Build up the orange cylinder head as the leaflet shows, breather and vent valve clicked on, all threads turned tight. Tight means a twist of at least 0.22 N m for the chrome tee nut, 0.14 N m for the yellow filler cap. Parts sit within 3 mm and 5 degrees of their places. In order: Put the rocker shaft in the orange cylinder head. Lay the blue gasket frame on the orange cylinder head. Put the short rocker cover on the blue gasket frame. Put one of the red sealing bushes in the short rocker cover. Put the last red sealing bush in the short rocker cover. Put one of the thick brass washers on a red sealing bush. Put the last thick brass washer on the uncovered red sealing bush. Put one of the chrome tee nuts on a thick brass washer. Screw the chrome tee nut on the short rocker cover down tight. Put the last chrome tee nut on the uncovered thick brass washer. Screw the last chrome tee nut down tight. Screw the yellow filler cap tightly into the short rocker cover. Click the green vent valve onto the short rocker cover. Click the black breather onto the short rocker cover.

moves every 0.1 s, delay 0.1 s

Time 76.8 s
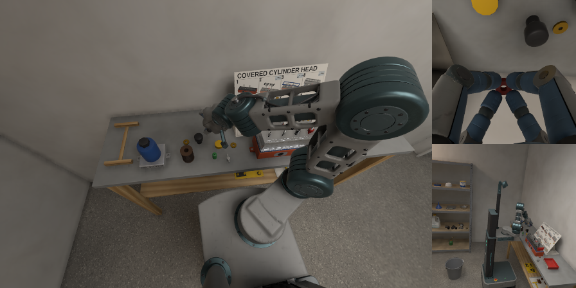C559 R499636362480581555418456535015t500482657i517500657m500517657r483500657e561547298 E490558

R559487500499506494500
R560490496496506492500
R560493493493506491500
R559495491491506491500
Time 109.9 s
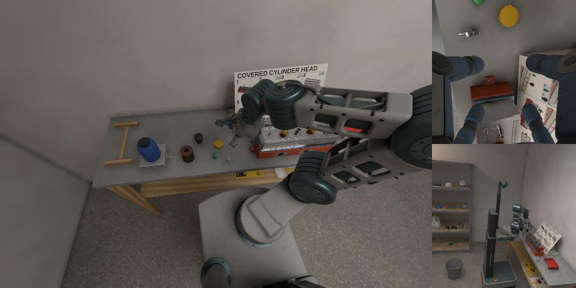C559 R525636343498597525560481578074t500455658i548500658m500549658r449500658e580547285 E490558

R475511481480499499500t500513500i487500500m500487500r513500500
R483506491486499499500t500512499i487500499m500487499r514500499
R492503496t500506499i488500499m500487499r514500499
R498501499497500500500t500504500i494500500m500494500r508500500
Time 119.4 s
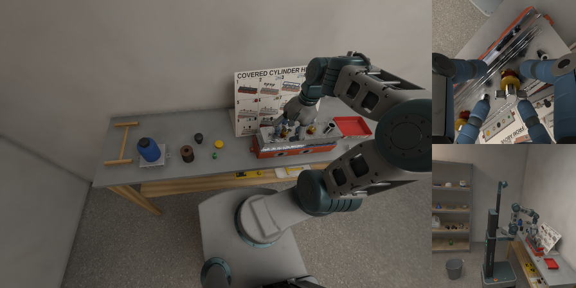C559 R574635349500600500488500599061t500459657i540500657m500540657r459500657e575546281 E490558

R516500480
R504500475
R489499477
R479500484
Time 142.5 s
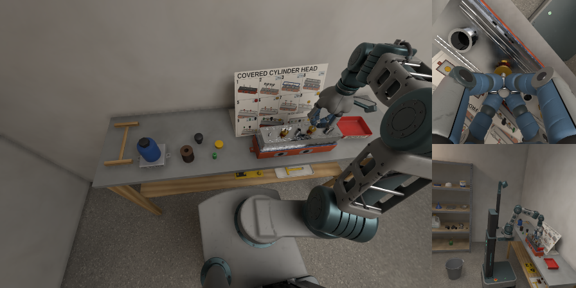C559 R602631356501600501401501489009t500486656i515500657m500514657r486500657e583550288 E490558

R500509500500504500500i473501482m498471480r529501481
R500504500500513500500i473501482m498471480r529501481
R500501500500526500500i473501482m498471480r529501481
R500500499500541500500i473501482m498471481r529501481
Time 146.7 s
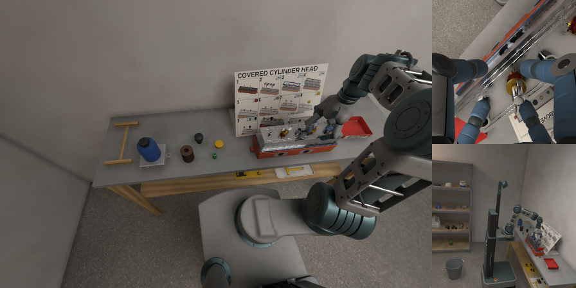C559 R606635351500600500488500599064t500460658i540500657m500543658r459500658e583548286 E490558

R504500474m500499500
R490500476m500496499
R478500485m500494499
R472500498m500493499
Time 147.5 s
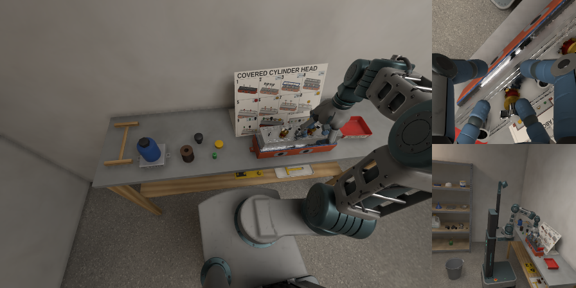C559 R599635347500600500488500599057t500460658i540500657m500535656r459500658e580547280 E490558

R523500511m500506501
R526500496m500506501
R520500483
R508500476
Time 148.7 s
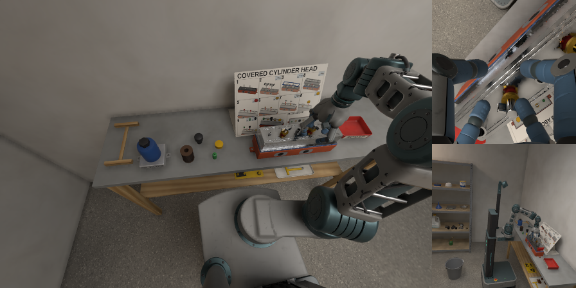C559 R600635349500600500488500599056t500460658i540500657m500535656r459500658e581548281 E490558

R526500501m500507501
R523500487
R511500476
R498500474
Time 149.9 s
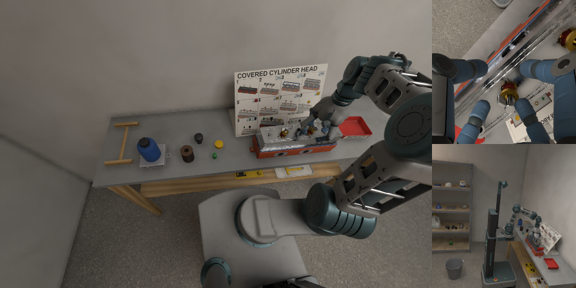C559 R600635349500600500488500599057t500460658i540500657m500536657r459500658e581548283 E490558

R525500490m500506500
R516500479
R501499474
R488500477m500496499
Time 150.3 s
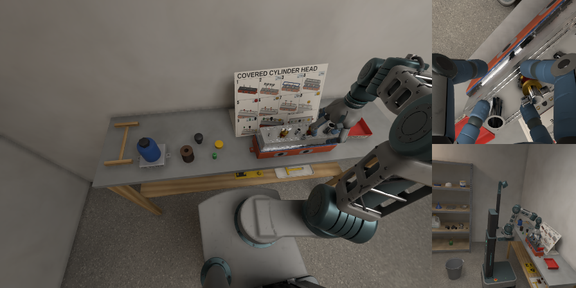C559 R609635346500600500488500599068t500460658i540500657m500547658r459500658e583548283 E490558

R477500487m500493499
R474497496m500493499
R484489502
R496484514
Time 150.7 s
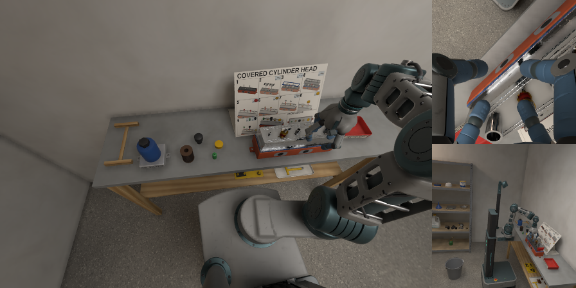C559 R601634341500600500489500599060t500460658i540500657m500538657r459500658e580547276 E490558

R505489539m500501501e509506533
R506496550m500502501
R504501532
R501500510
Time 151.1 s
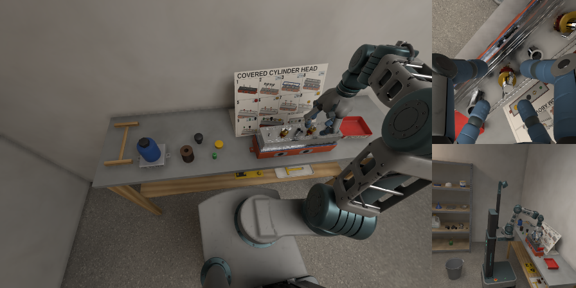C559 R602630355500600499488501599061t500460658i540500657m500540657r459500658e582549286 E490558

hold
hold
R500500500500515500500t500505500i495500500m500495500r505500500
R500500499500527500500
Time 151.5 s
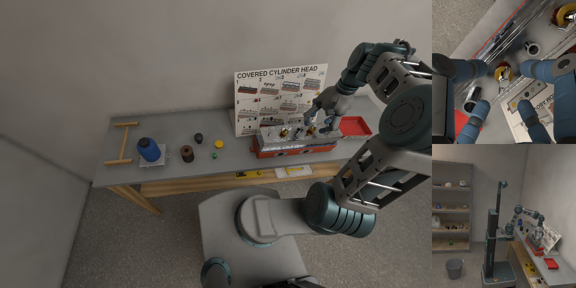C559 R603630356500600500491500600061t500460658i540500657m500540658r459500658e583549289 E490558

R500502499500521500500t500505500i495500500m500495500r505500500
R501505500t500505500i495500500m500495500r505500500
R501510500t500505500i495500500m500495500r505500500
R500513500t500505500i495500500m500495500r505500500
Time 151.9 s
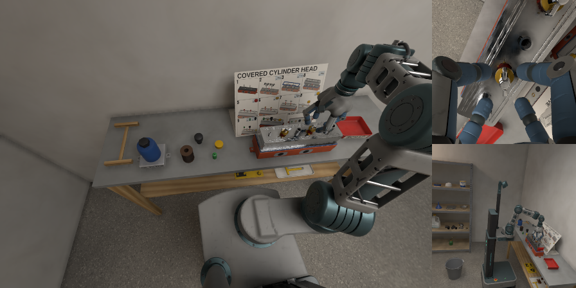C559 R603632356500600500515500599048t500467658i534500657m500534658r466500657e583549289 E490558

R499512500t500505500i495500500m500495500r505500500
R500508500t500505500i495500500m500495500r505500500
R500504500t500505500i495500500m500495500r505500500
Rt500505500i495500500m500495500r505500500
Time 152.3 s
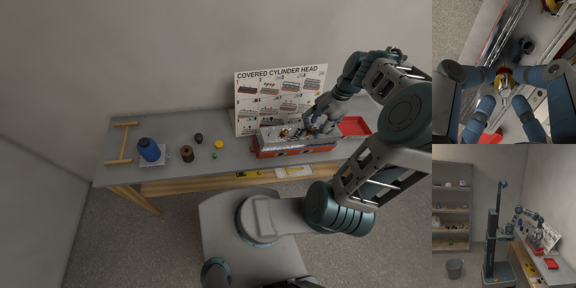C559 R603636356500600500515500599035t500473658i528500657m500528658r472500657e583549290 E490558

Rt500505500i495500500m500495500r505500500
R500500500t500505500i495500500m500495500r505500500
Rt500505500i495500500m500495500r505500500
Rt500505500i495500500m500495500r505500500
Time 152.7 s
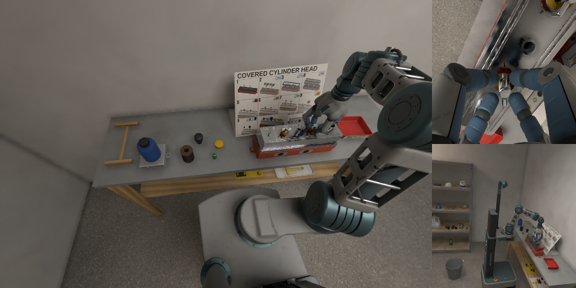C559 R603636356500600500515500599023t500479658i522500657m500522658r477500658e583549290 E490558

Rt500505500i495500500m500495500r505500500
Rt500505500i495500500m500495500r505500500
Rt500505500i495500500m500495500r505500500
Rt500500499i500500499m500499500r505500500
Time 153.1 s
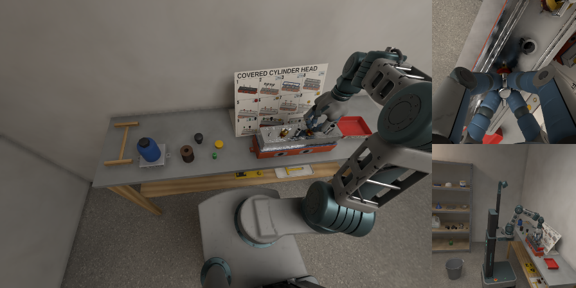C559 R603636356500600500515500599014t500484658i517500658m500517658r483500658e583549290 E490558

Rt500503499i498500499m500497499r501500499
Rt500511494i484500492m500484491r514500492
R500501500500502500500t500519489i473500484m500473483r525500484
R500500500500511500500t500519489i473500484m500473483r525500484
R500500500500522500500t500518490i475500485r524500485
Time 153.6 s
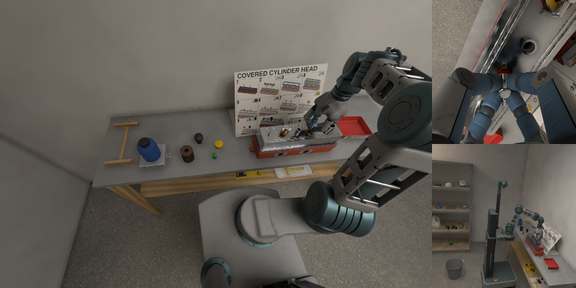C559 R603637356500600500516500599010t500486657i515500657m500515657r486500657e583549290 E490558

R500500500500537500500
R500500500500548500500
R501500500500553500500t500518489i474500483m500472482r525500484e501501499
R501500500500553500500t500521488i470500480m500469479r528500481
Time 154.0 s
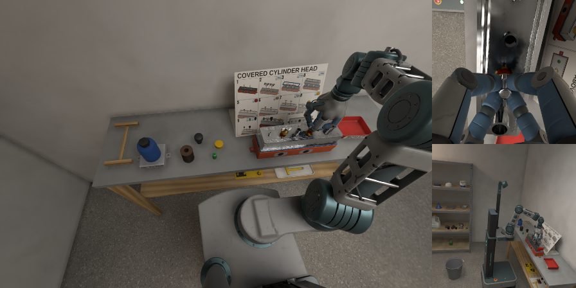C559 R603637356500600500561500579010t500487657i515500657m500515657r486500657e583549291 E490558

R501500500500543500500t500523486i468500478m500466476r531500478
R501500500500533500500t500524485i466500476m500464474r533500476
R501500500500528499500
R501500500500526499500
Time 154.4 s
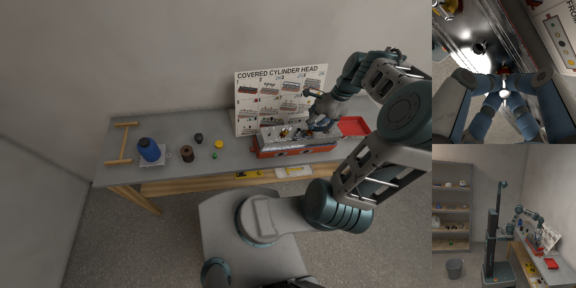C559 R603636356500600500596500528009t500487657i514500657m500515657r486500657e583549290 E490558

R501500500500526500500
R501500500500525500500
R501500500500520500500
R500500500500497500500
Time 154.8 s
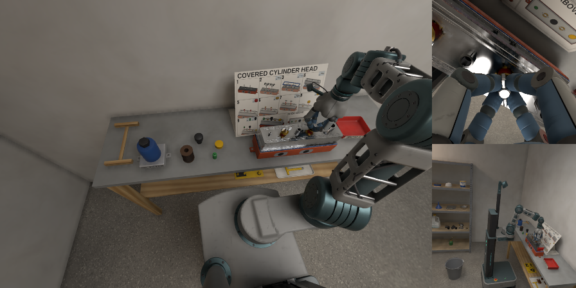C559 R603637356500600500600500491009t500487657i514500657m500515657r486500657e582549291 E490558

hold
hold
hold
hold
R501500500500508500500
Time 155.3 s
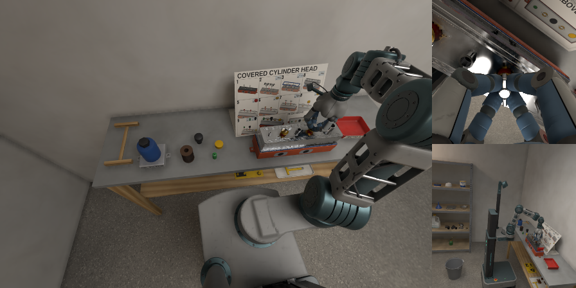C559 R602636356500600500600500493009t500487657i514500657m500515657r486500657e582549291 E490558

R501500500500514500500t500521487i470500479m500467477r530500479
R501500500500511500500t500518490i475500484m500472482r525500484
Rt500520488i472500481m500469478r529500480
Rt500522486i469500478m500466475r532500477
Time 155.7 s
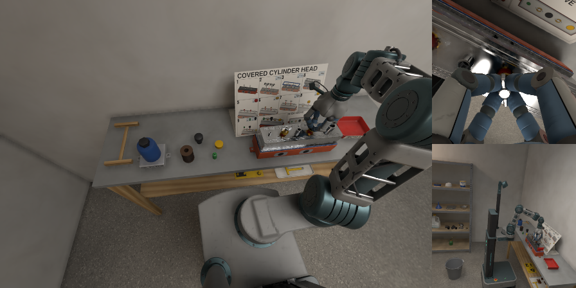C559 R603636356500600500598500481009t500487657i514500657m500515657r486500657e582548291 E490558

R500500500t500524485i467500477m500464474r533500476
Rt500518490i474500484m500472482r526500483
Rt500506497i491500495m500490495r509500495
Rt500499500i501500500m500501500r499500500
Rt500497500i503500500m500503500r497500500
Rt500495500i505500500m500505500r495500500
Rt500482499i517500499m500516499r483500499
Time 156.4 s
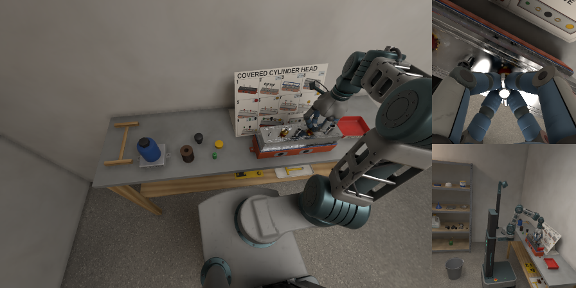C559 R603636356500600500598500480016t500483658i517500657m500518658r483500657e582548291 E490558

Rt500474499i521500500m500524498r479500500
Rt500481499i516500500m500518499r484500500
Rt500494500m500508500
R500500500t500502501m500500501
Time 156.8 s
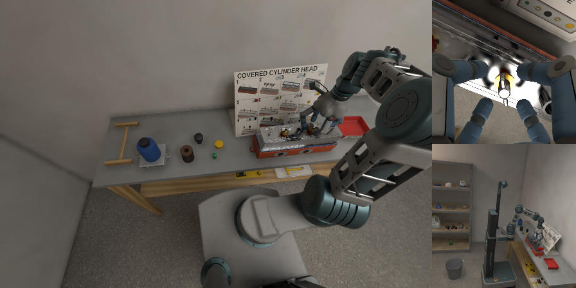C559 R603636356500600500598500480060t500460657i536500657m500539657r464500657e582548291 E490558

hold
hold
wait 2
R500499500
R500493500
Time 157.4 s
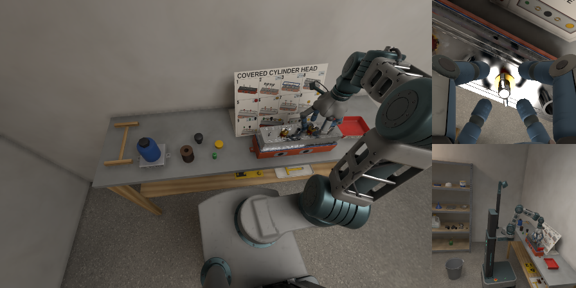C559 R603637356500600500598500480056t500463658i538500657m500538658r463500657e582548291 E490558

R499486500501499499500
R497484499507493495500
R494486498512487490500
R489486497515482487500
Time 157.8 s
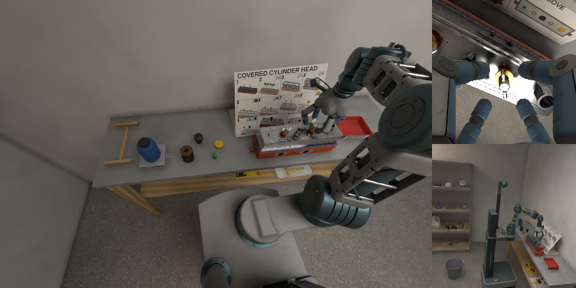C559 R602631356505600507599496486056t500463658i538500657m500538658r463500657e580547287 E490558

R483487497516479486500
R476488497514477486500
R469489497512476487500
R462492498510474487500
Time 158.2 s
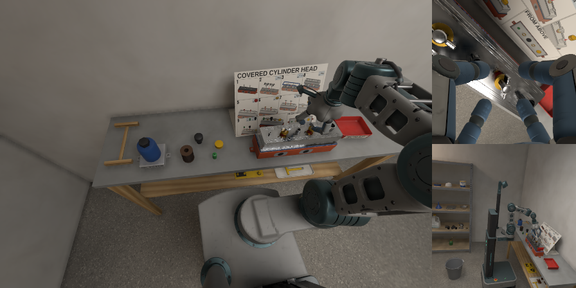C559 R594626356518593532596476515056t500463658i538500657m500538658r463500657e577547268 E490558

R459494499508474488500
R456497501505473489500e520503495
R455500503502472489500e515499506
R455503504500472490500e507497513
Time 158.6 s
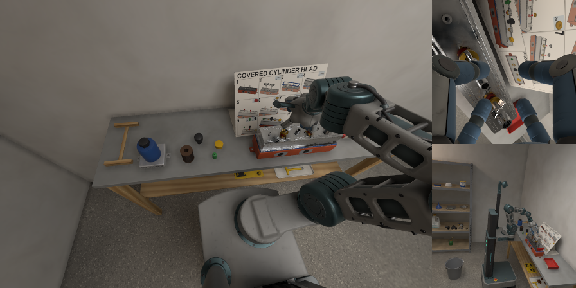C559 R576623356518585549578457546056t500463658i538500657m500538658r463500657e584549259 E490558

R455506505498472491500e502497517
R457508506497472491500
R458510505497472491500
R459512504496472492500
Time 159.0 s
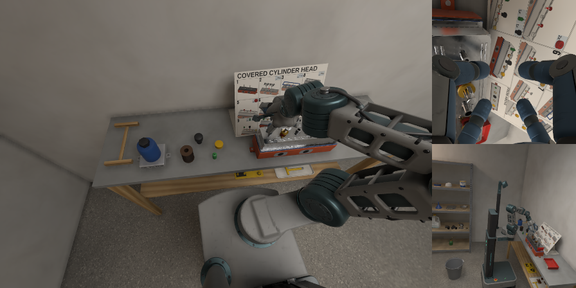C559 R557626358509585553545449574056t500463658i538500657m500538658r463500657e586548266 E490558

R459514502496472492500
R459515500496472492500
R458517497496471492500
R458517495496471492500
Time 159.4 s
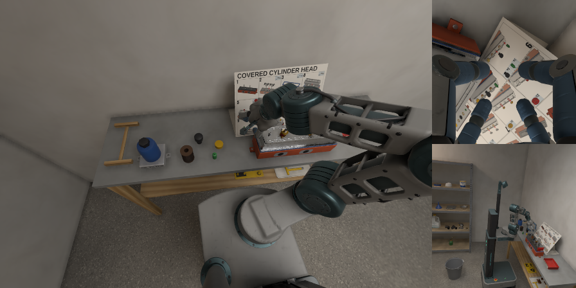C559 R539632359499587549504451587056t500463658i538500657m500538658r463500657e583547276 E490558

R459517492496471492500
R459517488496472492500
R460515484496472492500
R463512482496474492500
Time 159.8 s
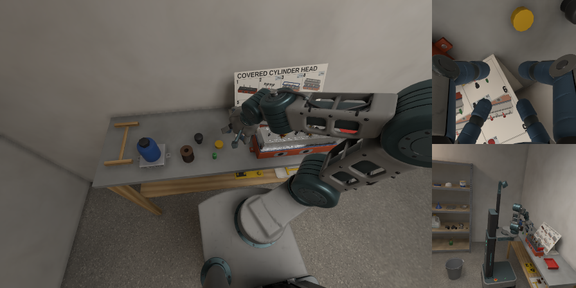C559 R521640354491590542462458582056t500463658i538500657m500538658r463500657e576547286 E490558

R467510482496477493500
R476506485496483494500
R484503489497489496500
R493501493498494498500
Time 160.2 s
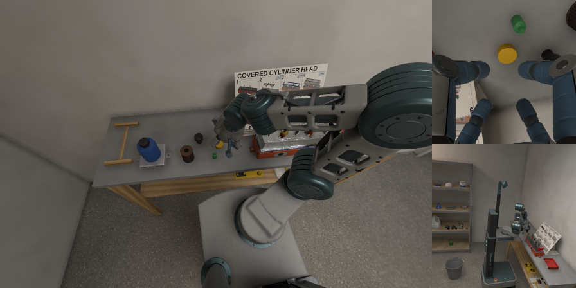C559 R509643347489594533435468568056t500463658i538500657m500538658r463500657e570546293 E490558

hold
R500500500
hold
R500501501
R499503505497500499500
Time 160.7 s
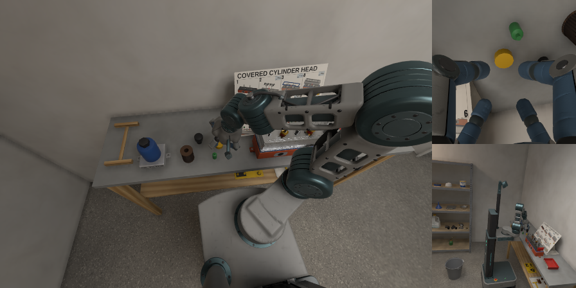C559 R508644346489594532432469566056t500463658i538500657m500538658r463500657e569546294 E490558

R497508509493500498500
R494517516486500495500
R493526521481500493500
R493536521482500494500
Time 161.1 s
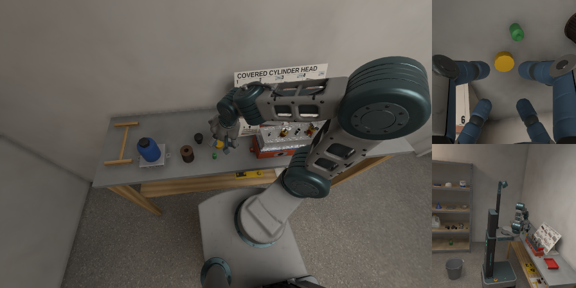C559 R506648350493597522431479569056t500463658i538500657m500538658r463500657e561547300 E490558

R495542516486501496500
R498539508492501498500e474516530
R499532503e484513518
R500522500e491509508
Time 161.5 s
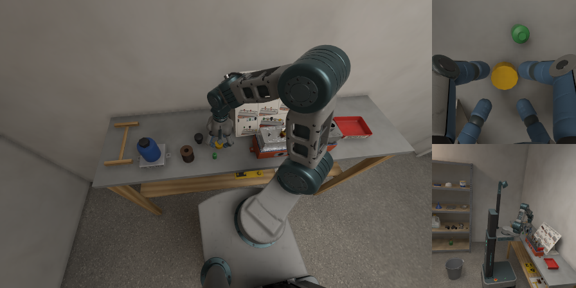C559 R505664355500600500431500572056t500463658i538500657m500538658r463500657e545553317 E490558

R500513499
hold
hold
R500500500
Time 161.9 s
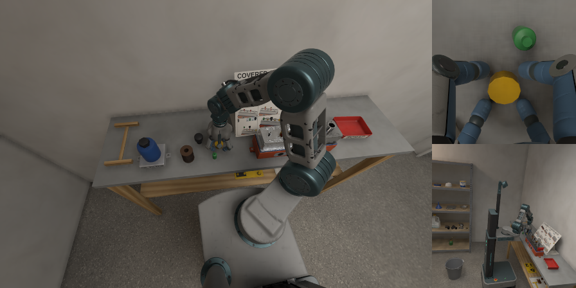C559 R505671355500600500431500572056t500463658i538500657m500538658r463500657e542555320 E490558

hold
Rt500506500i495500501m500493500r505500501
Rt500512500i489500501m500487500r511500501
Rt500512500i489500500m500487500r511500500
Rt500503499i496500499m500496499r504500499
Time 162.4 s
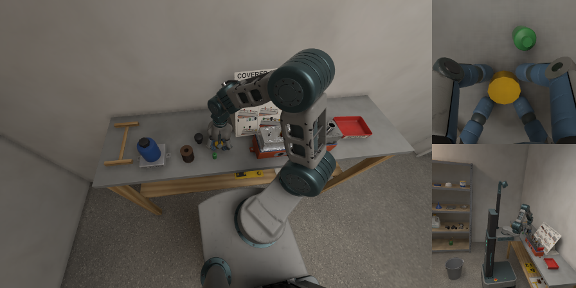C559 R505671355499600500431499572040t500471658i531500658m500530658r469500658e542555319 E490558

Rt500508496i488500495m500487494r512500495
Rt500515492i477500489m500476487r522500489
R500499500t500519491i471500485m500470484r528500486
R500495500r526500486
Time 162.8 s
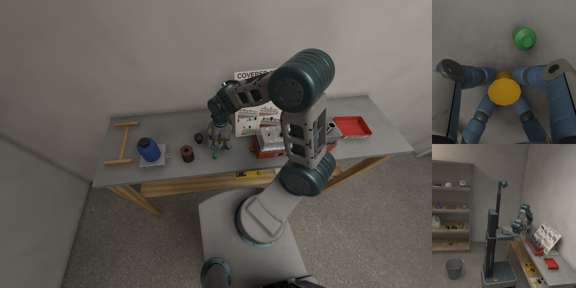C559 R505671355499600500431499572035t500473656i528500657m500527657r473500656e543555319 E490558

R500489500501499500500i473500486
R501481501505498501500
R503475501511497503500t500515493i477500488m500475487r522500489
R510468503518495504500t500512495i482500491m500480490r517500492
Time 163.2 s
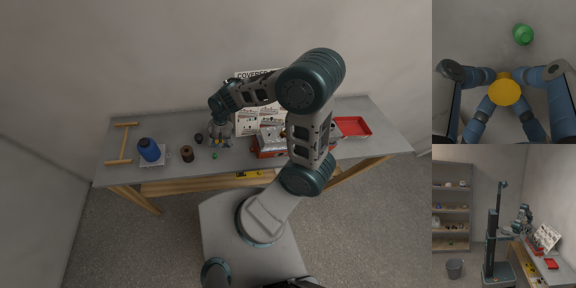C559 R505666356499600503430497571034t500473656i527500657m500527657r474500656e545553316 E490558

R518464507522493503500
R529464511522492500500
R537467514519491497500t500514494i479500490m500477489r520500491
R543471515514491493500t500516493i476500488m500474487r523500489
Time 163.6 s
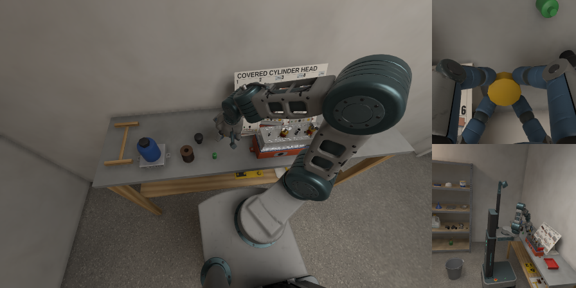C559 R514650360493594535423473558035t500473656i528500656m500527657r473500656e560547301 E490558

R547474515510490490500t500518492i473500486m500471485r525500487
R549477515507490488500
R550479514505490487500
R551481511503489486500
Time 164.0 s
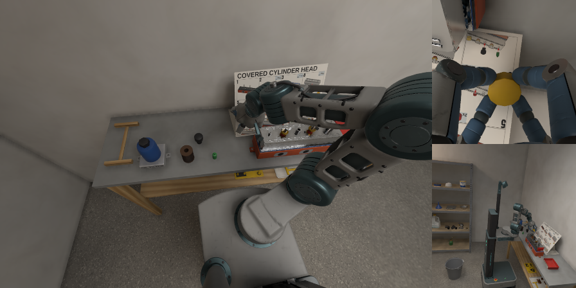C559 R534639367500588547412478541034t500474656i527500656m500527657r474500656e573546289 E490558

R551482509501487485500
R553483507500487485500
R553484505499487484500
R553485501497487484500
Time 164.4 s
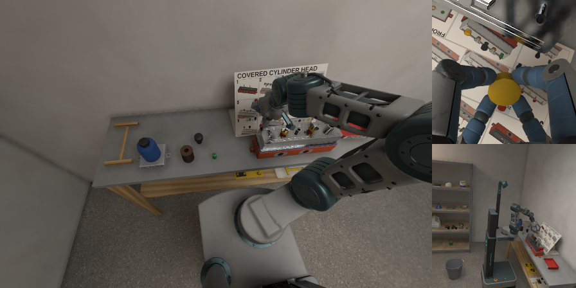C559 R557631371509587549403497523034t500474656i527500656m500527657r474500656e578547280 E490558

R553487499495487485500
R554489496494487486500
R554491494494487487500
R555493491492488488500
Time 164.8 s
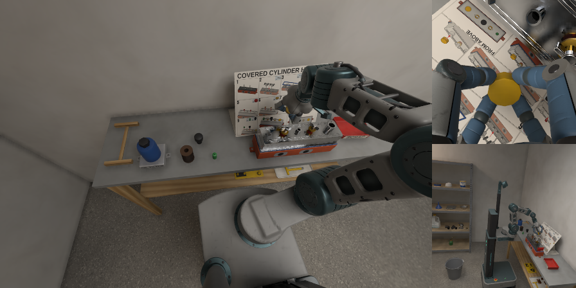C559 R580626369518587545402519503034t500474656i527500656m500527657r474500656e577547273 E490558

R555495490490489490500
R555497488488490494500
R553499487486490497500
R549502488482491503500
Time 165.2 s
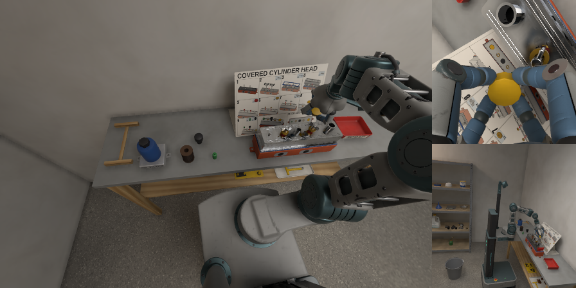C559 R604624364521592534405528484034t500474656i527500656m500527657r474500656e576546273 E490558

R543504490479492508500e521505539
R532504493482494510500
R521503494486496510500
R512502497489497508500
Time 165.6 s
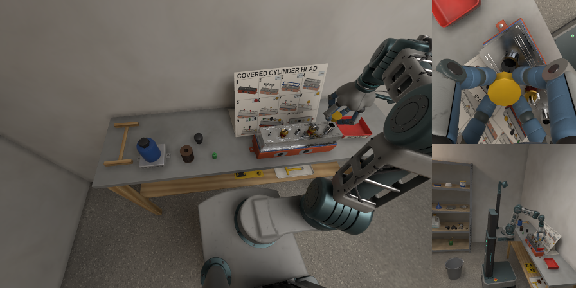C559 R620625360508599510406510468034t500474656i527500656m500527657r474500656e583548287 E490558

R508503499491498506500
R505502499
R501500499499500501500
R499499499500500500500
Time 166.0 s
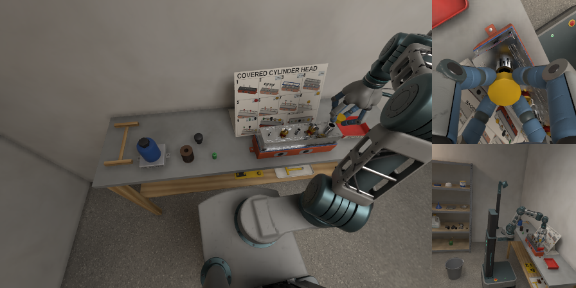C559 R623626359500600500407500464034t500474656i527500656m500527657r474500656e588551296 E490558

hold
R500501501
R499508501
R499515500500500501500t500517492m501471484
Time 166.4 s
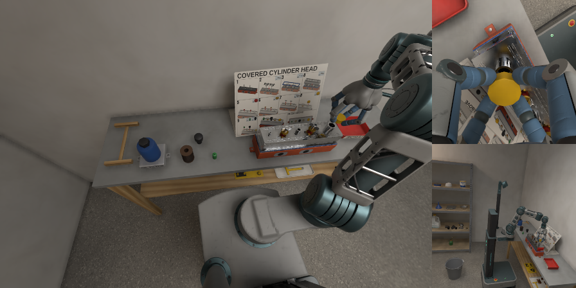C559 R623627359500600500407500464034t500474656i527500656m500527657r474500656e589551296 E490558

R499519500
R500520500
R499517500
R500511500
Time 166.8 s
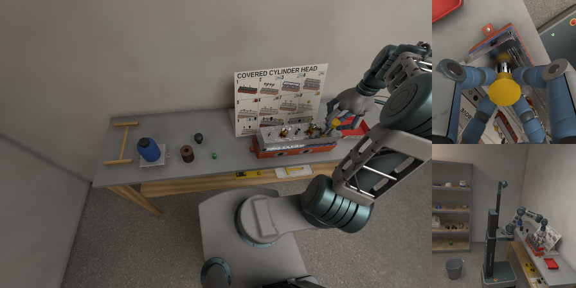C559 R623635359499600499407499465034t500473656i527500656m500527657r474500656e590552297 E490558

R500505499
hold
Rt500515493i477500489m501474486r522500489
R500500500t500513495i480500491m501477489r519500492
R500500500500502500500t500513494m501476488r519500491
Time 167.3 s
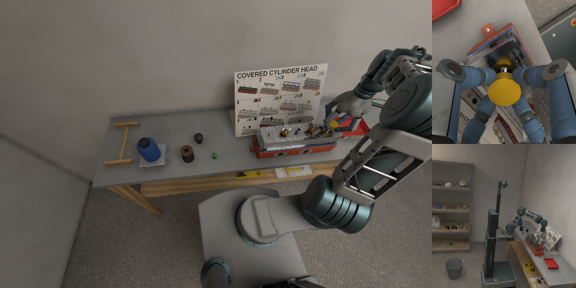C559 R623637359499600500407499464034t500473656i527500656m500527657r474500656e590552298 E490558

R500500500500515500500t500512495i481500492m501478489r517500492
R500499499500531500500i482500492m501479489
R500499499500544500500t500513495i481500492m501478489r518500492
R500499499500551500500t500515494i478500490m501475487r521500490
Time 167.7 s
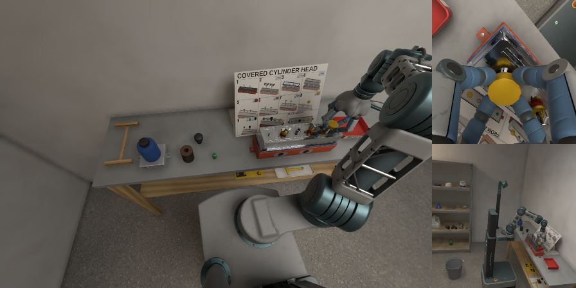C559 R623637359499600500400499494035t500473656i528500657m500527657r473500656e590552298 E490558

R499499499500553500500t500517493i475500488m501472485r524500488
R499499499500554500500t500517492i474500487m501471484r525500487
R499499499500554501500m501471484
R499499499500554501500m501471484e499499500
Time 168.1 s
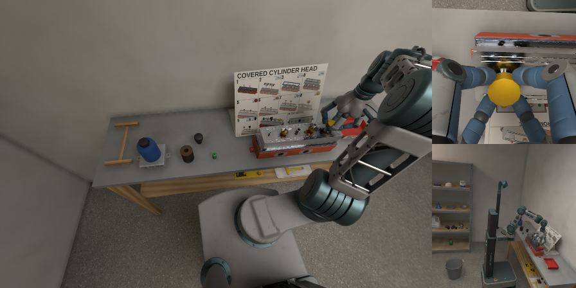C559 R623637358499600501426499567034t500473656i527500656m500527657r473500656e588551298 E490558

R499499499500554500500
R499499499500555500500
R499499499500555500500
R498499500500554500500
